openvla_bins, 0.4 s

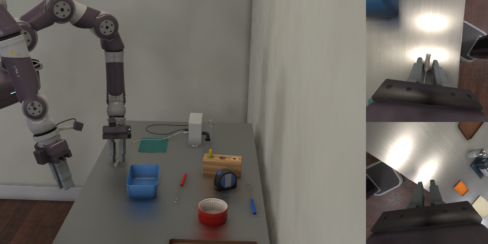R -315 164 1347, 28 92 28, 68 2 -73, 18. L -240 135 1847, 3 100 -3, -97 3 23, 26. Base. Camera 817, 0 -93 -36

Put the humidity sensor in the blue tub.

128 128 128 128 128 128 50 127 128 128 128 128 128 0 128 128 128
